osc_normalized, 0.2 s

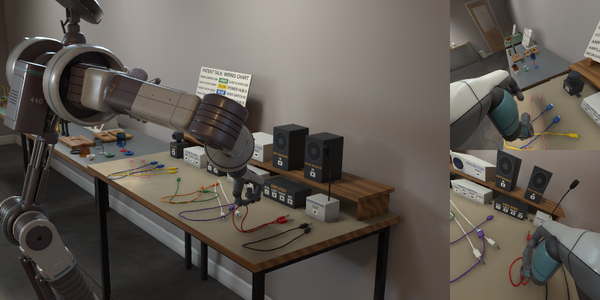R 538 -308 890, 2 20 -98, 100 -7 0, 0, tips 24 50 134, 28 65 137, 9 56 78. L 573 511 1036, 25 0 -97, 0 -100 0, 20, tips 24 -30 134, 25 -87 135, 8 -54 93. Base. Camera -589 -1731 1571, 57 78 -26, 81 -59 0

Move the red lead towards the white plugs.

[-0.139, -0.003, -0.110, 0.000, 0.000, 0.000, 1.00, 0.000, 0.000, 0.000, 0.000, 0.000, 0.000, 0.000, 0.000, 0.000, 0.000, 0.000, 0.000, 0.000, 0.000, 0.000, 0.66, 0.000, 0.000, 0.000, 0.000, 0.000, 0.000, 0.000, 0.000, 0.000, 0.000, 0.000, 0.000]
